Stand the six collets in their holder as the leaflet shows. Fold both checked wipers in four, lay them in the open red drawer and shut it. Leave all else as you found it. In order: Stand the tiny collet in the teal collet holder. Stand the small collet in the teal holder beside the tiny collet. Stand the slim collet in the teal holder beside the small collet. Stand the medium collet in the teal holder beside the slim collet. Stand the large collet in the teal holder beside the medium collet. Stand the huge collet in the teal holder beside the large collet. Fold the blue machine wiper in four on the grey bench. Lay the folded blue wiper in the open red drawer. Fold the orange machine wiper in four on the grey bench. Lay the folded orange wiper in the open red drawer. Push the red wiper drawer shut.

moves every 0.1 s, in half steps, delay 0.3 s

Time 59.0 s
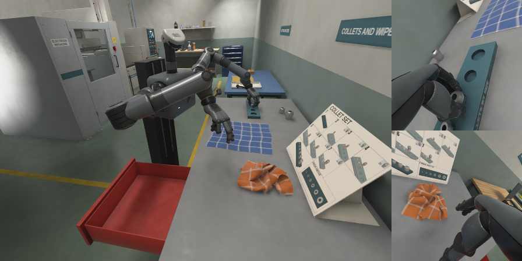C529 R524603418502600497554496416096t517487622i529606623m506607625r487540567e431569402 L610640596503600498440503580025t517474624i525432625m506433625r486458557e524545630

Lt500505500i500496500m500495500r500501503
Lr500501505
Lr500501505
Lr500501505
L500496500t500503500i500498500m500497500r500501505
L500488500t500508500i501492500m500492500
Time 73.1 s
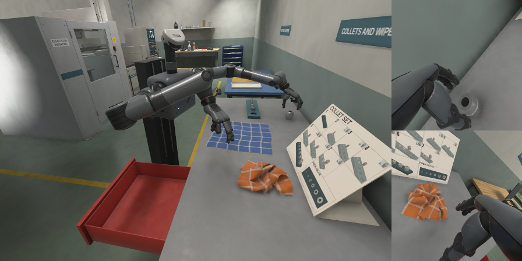C529 R524603418502600497554496416096t517487622i529606623m506607625r487540567e431570402 L662628545503600498414504550072t517497624i528409625m506409625r487460567e563574604

L498532500i500504500m500504500
L498520500500500498500t500497500i500501500m500502500
L500510500t501487500i500505500m500506499r500500498
Lt500498500i500501500m500501500r500500501
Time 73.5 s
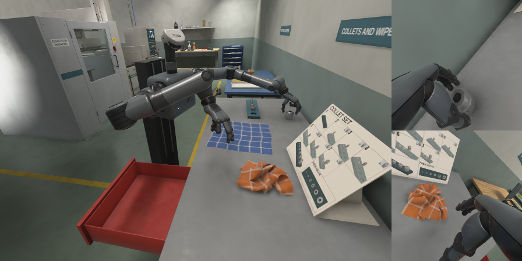C529 R524603418502600497554496416096t517487622i529606623m506607625r487540567e431570402 L661636544503600498414504550064t517493624i527412625m506413625r487460567e563576603

Lt500503500m500499500r500500501
Lt499500500i500502500m500503500r500500501
Lt500491500i499508500m500509500
Lt500489500i499511500m500512500
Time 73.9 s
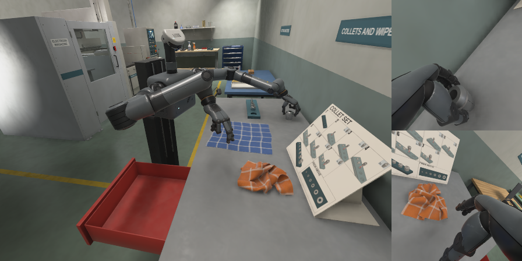C529 R524603418502600497554496416096t517487622i529606623m506607625r487540567e431570402 L662639544504600498414504550052t517485624i527416625m506418624r487460566e563577603

Lt500491500i499512500m500505500
Lt500501500i500501500m500500499
L498500500t501485497i500507498m500507498r500500498
Lt503470492i499514497m500514496r500500497
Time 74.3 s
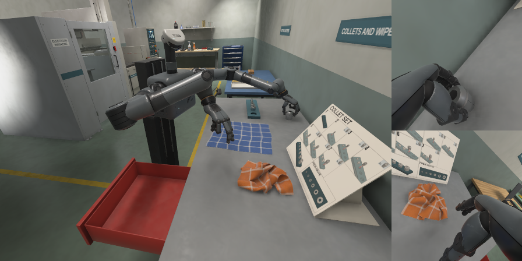C529 R524603418502600497554496416096t517487622i529606623m506607625r487540567e431570402 L662639544504600498414504550043t517483624i526422625m506424625r487460567e563577603

Lt504461486i498520495m500519494r500500497
Lr500500497
Lt504461486i498523495m500520493r500500497
Lr500500497
Lt505462486r500500497
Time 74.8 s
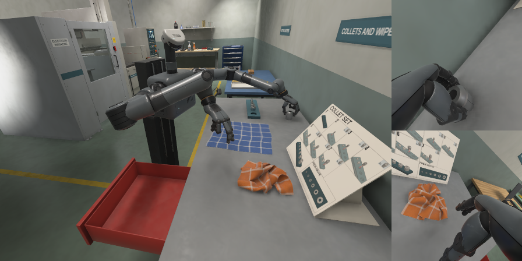C529 R524603418502600497554496416096t517487622i529606623m506607625r487540567e431570402 L661639544504600498414504550040t516480623i526423625m506425624r487460564e563577603

hold
L500496500t505464487i498521495m500519494r500499497
L500488500
L496476501t505465488i498520495
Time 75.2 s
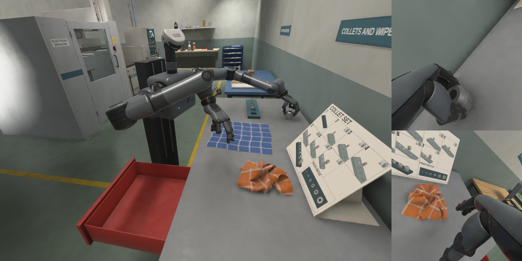C529 R524603418502600497554496416096t517487622i529606623m506607625r487540567e431570402 L661639544504600498414504550039t516480623i526423625m506425624r487460560e563577603

L482462502500506500500m500518494r500499499
L461456510500514500500t505465489i498520496
L431458522500524500500r500499499
L409468531500532500500
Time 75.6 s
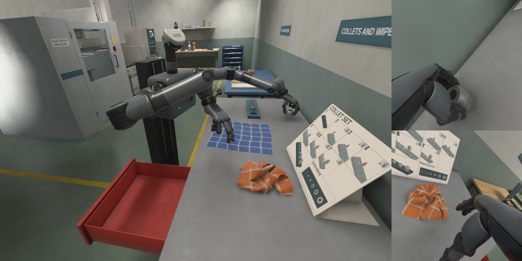C529 R525603418502600497554496416096t517487622i529606623m506607625r487540567e431570402 L661637544503600498414504551040t516480623i526423625m506426624r487459557e563577604

L398474536500536500500t504466489i498519496
L396480539500538500500
L396484539500538502500t504467490m500517495
L398488536499536502500
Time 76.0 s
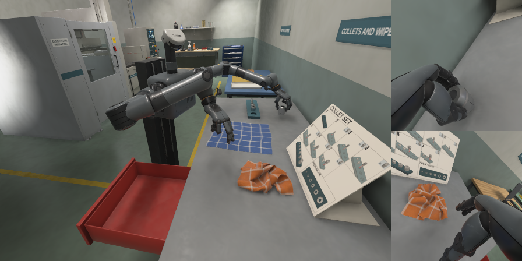C529 R525603418502600497554496416096t517487622i529606623m506607625r487540567e431570402 L643630550504600498427504569040t516481623i526423625m506426624r486457556e552566618

L397494534499536502500
L399500532500536502500t504468490i499518496m500516495
L412506526500530502500
L427510521500524502500
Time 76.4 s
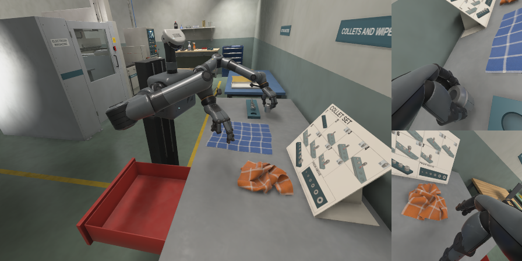C529 R525603418502600497554496416096t517487622i529606623m506607625r487540567e431570402 L621628558503600497449505586040t516481624i526423625m506426625r486457556e538553626

L452508512500518502500
L470506505500512502500
L486502503
hold
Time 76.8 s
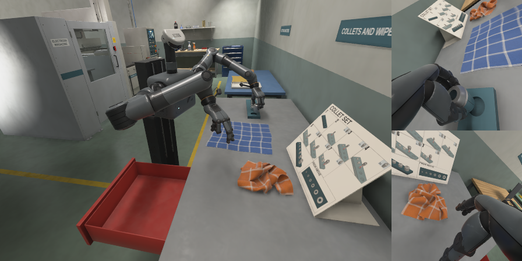C529 R524603418502600497554496416096t517487622i529606623m506607625r487540567e431570402 L605630562502600496465504594040t516481623i526423625m506426625r486457556e530546628

hold
hold
hold
L500500498
L500502498
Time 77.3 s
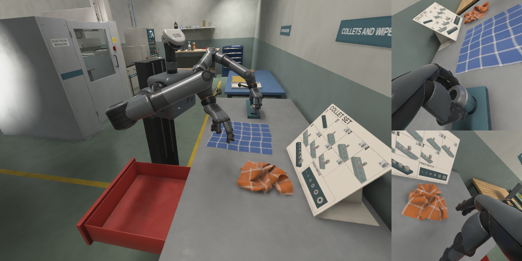C529 R525603418502600497554496416096t517487622i529606623m506607625r487540567e431570402 L603631562502600497467504594040t516481623i526423625m506426625r486457556e529545628

L500506500
L500506500
L498508500
L498506500
L498506499
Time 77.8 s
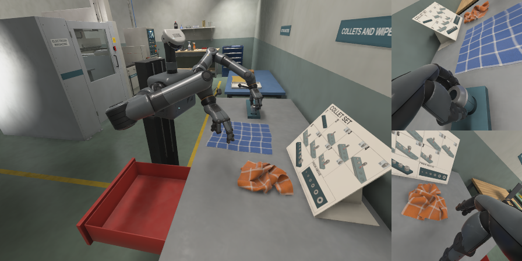C529 R525603418502600497554496416096t517487622i529606623m506607625r487540567e431570402 L604633562501600497467504594040t516481623i526423625m506426625r486457556e530546628

L500506498
L498508500
L500508500
L498506500
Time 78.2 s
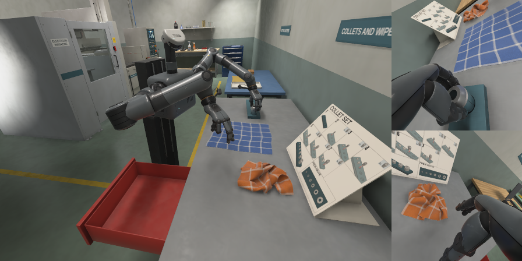C529 R525603418502600497554496416096t517487622i529606623m506607625r487540567e431570402 L604635562501600497467504594040t516481623i526423625m506426625r486457556e531547628

L498504500
L498504500
L500504500
L500496500
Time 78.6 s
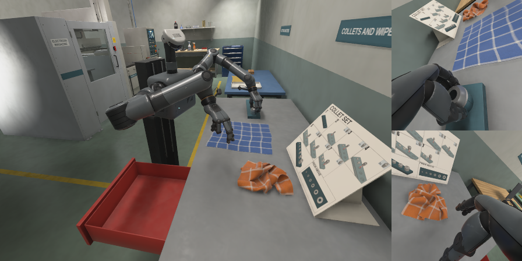C529 R525603418502600497554496416096t517487622i529606623m506607625r487540567e431570402 L604637562501600496467504594040t516481623i526423625m506426625r486457556e532548628

hold
hold
hold
hold
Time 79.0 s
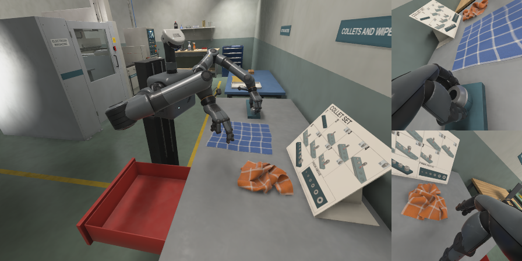C529 R524603418502600497554496416096t517487622i529606623m506607625r487540567e431570402 L603637562502600496467504594040t516481623i526423625m506426624r486457556e532548628

hold
L498500500t503480495i499511498m500510497
Lt500496500i500502500m500502500
Lt500501500i500499500m500499500
Lt500501500i500498500m500498500
Lt500501500i500498500m500498500
Lt500502500i500498500m500498500
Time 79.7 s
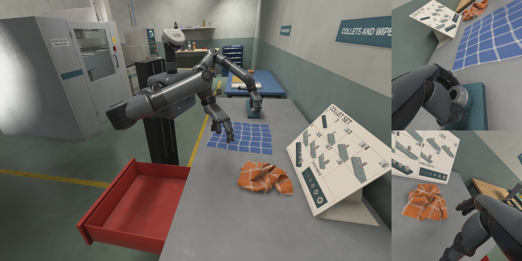C529 R524603418502600497554496416096t517487622i529606623m506607625r487540567e431570402 L604637562502600496467504594042t516483624i526423625m506425625r486457556e532548628

Lt500508500i501494500m500493500r500501503
Lt501507500r500502506
Lt501504500i500497500m500496500r500502507
Lt501500500i500501500r500501506
Rt500504501i500496501m500496500 L500496500t500501500i500501500m500499500r500500504
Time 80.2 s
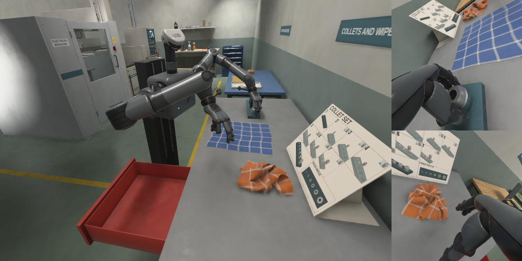C529 R524603418502600497554496416096t517487622i529606623m506607625r487540567e431570402 L603637562502600496467504594054t516488624i527417625m506419625r487458558e532548628

Rt500510502i499491501m500490500 L500486500
R500500500t500510501i499488501m500488500 L501470496
R504502501500498500500t500512501i499488500m500488500 L502452491r500500501
R516508504500494500500t500512500i499489500m500488500 L505450472500494500500
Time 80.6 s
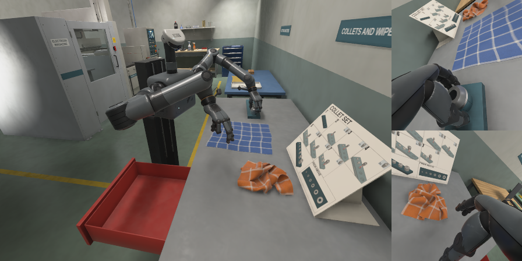C529 R524603418502600497554496416093t517492623i529601625m506602625r487540567e431570402 L603636562502600496467504594058t517491624i527416625m506416625r487460566e531547628

R535520508500488500500t500503500i500499500m500499500 L513468437500486502500
R550530512500482500500t500514500i500494500m500493499r500500498 L519494404500480502500
R559534514500478500500t500503500i500496500m500496500r500499500 L522506391500478500500
R561536513500478500500t500503500m500495500 L521508387500476500500
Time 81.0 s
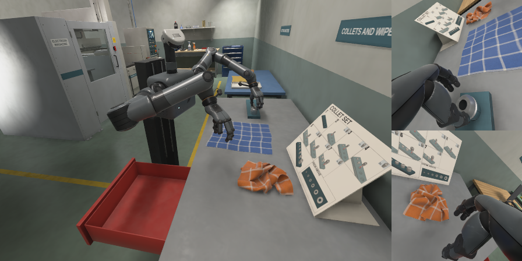C529 R528605419502600497557496418067t517505624i527588625m506589625r487540567e434572401 L605627556501600497463503593058t517491624i527416625m506416625r487460567e531546628

R560534516502478500500t500509499i500495500m500494500r500500499 L517506388498474500500
R562536517502476500500t500499500i500499500m500499500r500501500 L515506389498472499500
R565538519500474500500t500498500i500501500 L515508387500472498500
R567540518500474500500t500495500r500500501 L513510389501472498500
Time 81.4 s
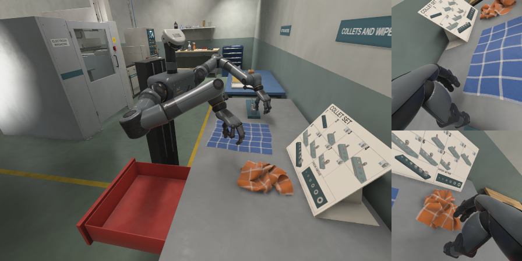C529 R539612421502600497568497427058t517510624i527584625m506584624r487540567e442578400 L609629536500600498449502586058t517491624i527416625m506416625r487460567e541556626

R574542523502472500500 L506510393502468500500
R575542526502470500500 L492508405500464500500e549558424
R569540528500470500500 L475504432500462500500e532540440
R559532528500474500500 L461502469502466500500e515522469
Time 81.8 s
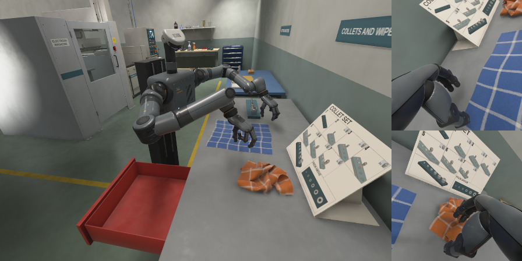C529 R555621426501600499582499443057t517510624i527584625m506584624r487540567e455587402 L612630510501600499430501571058t517491624i527416625m506416625r487460567e558578611

R547524529502478500500 L452500500500470500500
R535516524502484500500 L456496515500476500500
R522510515500490500500 L466498519500484502500
R512506507500494500500 L478498512500492502500
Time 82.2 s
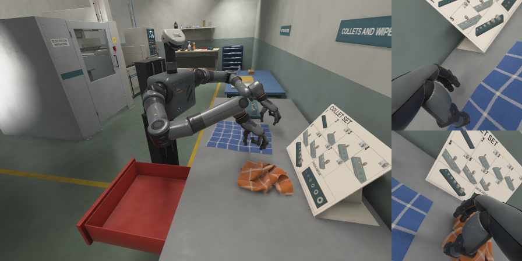C529 R568629432500600500592500460058t517510624i527584625m506584624r487540567e465592405 L606631502501600499414501551058t517491624i527416625m506416625r487460567e562584604

L491500504
hold
hold
hold
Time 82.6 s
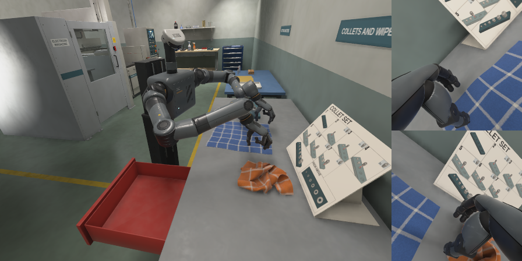C529 R572631434500600500594500465058t517510624i527584625m506584624r487540567e468593407 L600630504500600499410500544058t517491624i527416625m506416625r487460567e561584606

B497500501
B487500506
B471500513
R493494506 B457499519
B450499523
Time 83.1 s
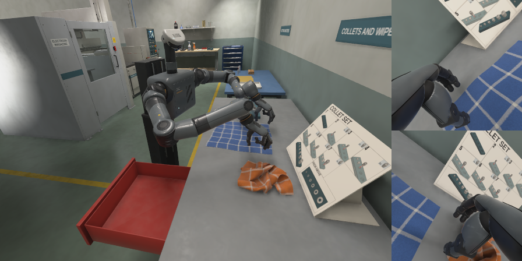C529 R571631434500600500594500465058t517510624i527584625m506584624r487540567e468593407 L600631504500600500410500544058t517491624i527416625m506416625r487460567e561584606

L490492509 B449499523
B456499519
L505504495 B470500513
B487500504
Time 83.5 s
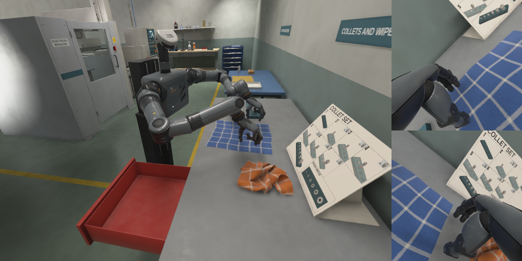C529 R560630451500600500596500471058t517510624i527584625m506584624r487540567e457593418 L585630522500600499408500539058t517491624i527416625m506416625r487460567e536584623

hold
hold
hold
hold
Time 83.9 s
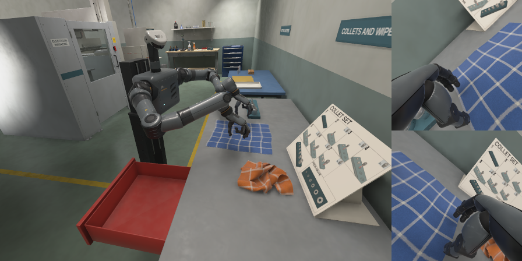C529 R553630459500600499596500474058t517510624i527584625m506584624r487540567e453593422 L575630532500600499407500536058t517491624i527416625m506416625r487460567e527584629

hold
hold
hold
hold
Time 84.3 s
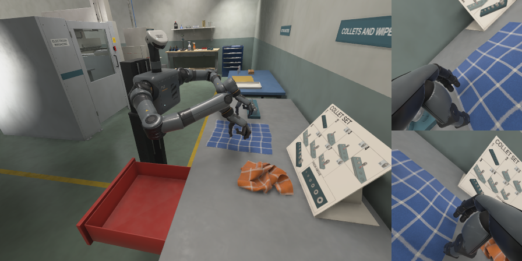C529 R553630459500600500596500473058t517510624i527584625m506584624r487540567e453593422 L576630531500600500407500536058t517491624i527416625m506416625r487460567e528584628

hold
R498500500 L498500500
R502508500 L499508502
R503520497 L499520504
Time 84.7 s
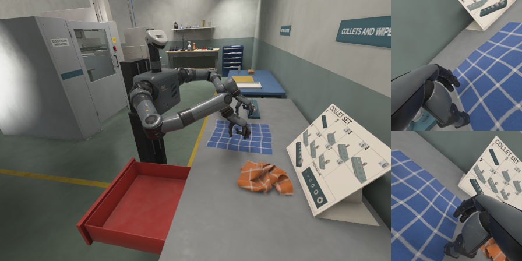C529 R553631459500600500596500473058t517510624i527584625m506584624r487540567e453593422 L576631531500600500407500536058t517491624i527416625m506416625r487460567e528584628

R503534497500498500500 L499534504500498500500
R503544497 L497542505
R503548497 L497548505500498500500
R502548500502498500500 L499546504500496500500
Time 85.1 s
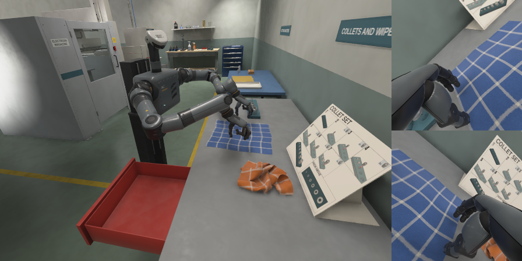C529 R554632459500600500596500474058t517510624i527584625m506584624r487540567e453593422 L576632532500600500407500536058t517491624i527416625m506416625r487460567e527584629

R500538500 L499538502
R500526500 L498526500
R500516500 L500516500
R500510500 L500510500
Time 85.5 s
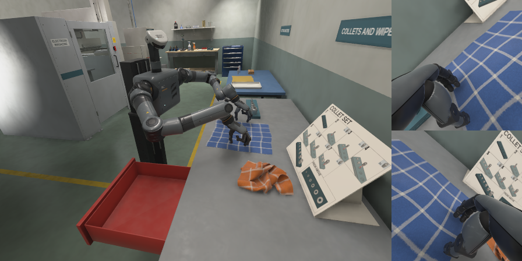C529 R554644458500600500597501475058t517510624i527584625m506584624r487540567e452597423 L575643533500600500406500534058t517491624i527416625m506416625r487460567e526590629

R500506500 L500508500
R498508500 L500508500
R500510500 L498510500t500499500
R500512500
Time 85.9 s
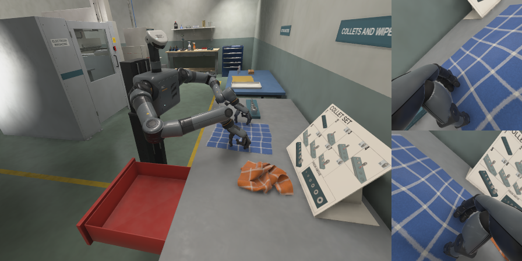C529 R554647458500600500597500475058t517510624i527584625m506584624r487540567e451598423 L575646532500600499406500534058t517491624i527416625m506416624r487460567e526591628

L500510500
hold
hold
R500510500
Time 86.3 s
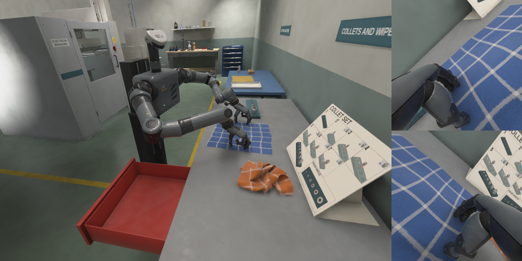C529 R554647458501600500597499475058t517509624i527584625m506584624r487540567e451598423 L575646532500600499406501533058t516491624i527416625m506416624r487460567e526591628

Rm500501501 Li500499500
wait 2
Lt501500500
R500512500500498502500 L500512500
Rt500505500i500495500m500495501 Lt500495500i500505500m500505501
R500512500500500502500m500495500 Lm500505500
Rt500505500m500495500 Lm500505500
R500510498t500505500i500495500m500495500 L500510502t501495500i500505500m500505500
Rm500495500 Lm500505500
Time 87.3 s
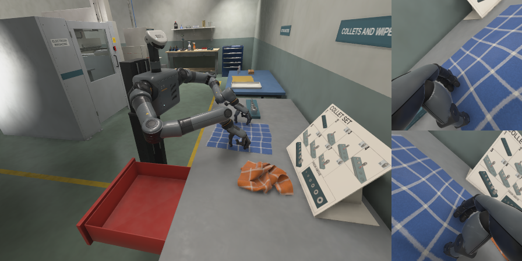C529 R554647458501600500597499476055t517511624i527582625m506582625r487540567e451599423 L575646532501600499406501534055t516489624i527418625m506418625r487460567e526591628

Rt500504500i500495500m500495500 Lt501496500i500505500m500505500
Rt500504500i500495500m500495500 Lt500496500i500505500m500505500
Rt500505500i499495500m500495500 Lt500495500i499505500m500504500
Ri499495500m500495500 Li499505500m500504500
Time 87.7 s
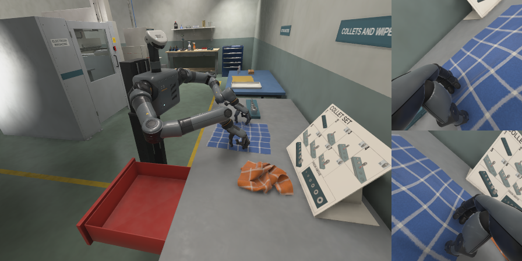C529 R554647458501600500597499476046t516514624i526578625m506576624r487540567e451598423 L575646532500600499406501534047t517486624i526422625m506424624r487460567e526591628

R501512498t501505500i499494500m500495500 Lt500495500i499506500m500504500
Rt501505500i499494500m500495500 Lt500495500i499506500m500504500
Rt501505500i499494500m500495500 Lt501495500i499506500m500504500
R500510498t500505500i499494500m500495500 Lt501495500i499506500m500504500
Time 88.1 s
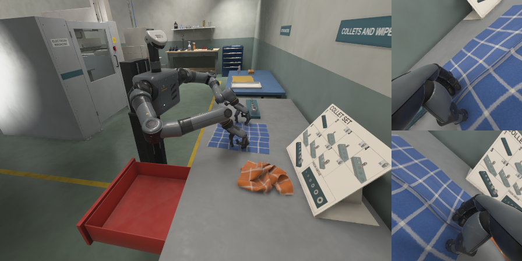C529 R554647458501600500597499476038t516517624i526573625m506570624r487540567e451598423 L575646532500600499406501534039t516483624i526427625m506429624r487460567e526591629

Rt500505500i499494500m500495500 Lt501495500i499506500m500504501
Rt500506500i499494500m500495500 Lt500495500i499507500m500504501
Rt500506500i499493500m500495500 Lt500494500i499507500m500505500
Rt500506500i499493500m500495500 L500512502t500494500i499507500m500506500
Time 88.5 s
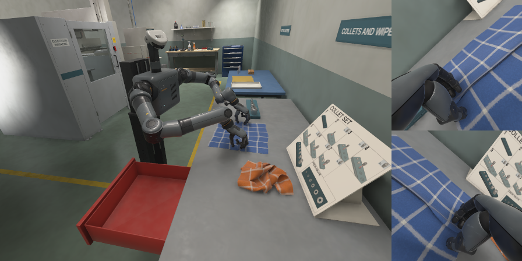C529 R554647458501600501597499476028t517521624i525567625m506565624r487540567e451598423 L575646532500600499406501534030t517479624i525432625m506434624r487460567e526591629

R499512496t500506500i499493499m500495500 Lt500494500i499508499m500506500
Rt500506500i499492499m500495500 Lt500494500i499508499m500506500
Rt501506500i499493500m500495500 Lt500494500i499508500m500506500
Rt500507500i499494500m500495500 L502510501t500494500i499506500m500505500
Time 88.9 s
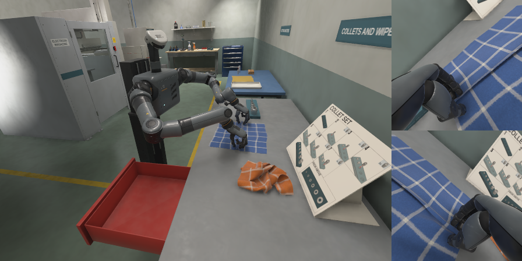C529 R554647459501600501597499476014t516528624i525559625m506558625r487540567e451598423 L575646532501600499406501534015t517472624i525440626m506441625r487460567e526591628

R503510497t500507500i499494499m500494500 Lt500493500i499506499m500506500
Rt500502499m500494499 Lt500492499m500506499
Rt502518494i499490496m500492496r500500499 Lt500490499
Rt504533486i499484493m500486491r500500497 Lt501486496i500505498m500504498
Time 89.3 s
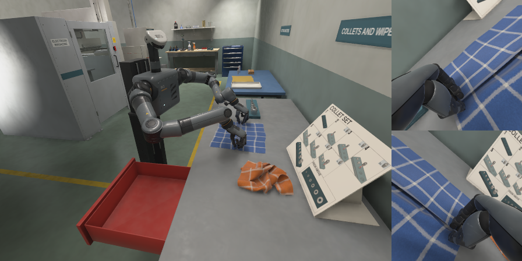C529 R554647459501600501597499476003t517532625i524551625m506553625r487540567e451598423 L575646532500600499406500534004t517468625i524449625m506447625r487460567e526591628

Rt506542478i498479489m500482488 L504510501502500500500t503472489i499513494m500510494r500500497
Rr500500497 Lt505460479i498520490m500517489
R501512496i498479489r500500497 Lt506457477i498522489m500518488r500500497
Rr500500497 Lm500517489r500500497
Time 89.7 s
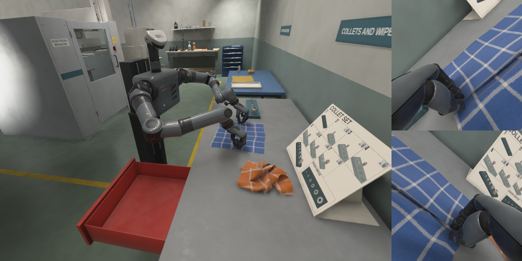C529 R554647459501600500597499476000t517534624i524549624m506549624r487540566e451598423 L575646532500600499406500534000t517466625i524451625m506451625r487460567e526591628

Rr500500497 Lr500500497
Rr500500497 Lr500500497
Lr500500497
Rr500501498
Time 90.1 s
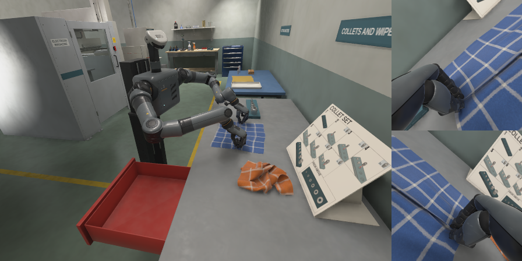C529 R554647459501600500597499476000t517535624i524549625m506548624r487540562e451598423 L575646532500600500406500534000t517464624i524451624m506454623r487459563e526591628

R499508496r500501498 L500504502r500499498
R499502496 L500498502r500499498
R501486496r500501499 L502482501
R499464496 L502460500r500499499
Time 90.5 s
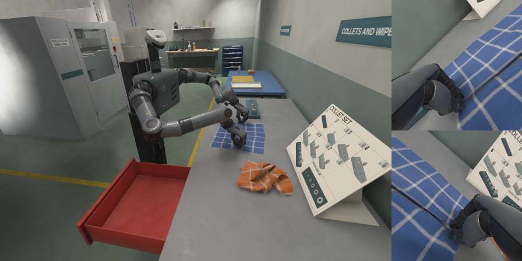C529 R554647459501600501597499476000t517535624i524549625m506548624r487541558e451598423 L575646532500600500406500534000t517464624i524451624m506454623r487459559e526591628

R500438498r500501499 L500438500
R498420500 L500420502r500499499
R500406500 L502404500
R500396500 L502394500
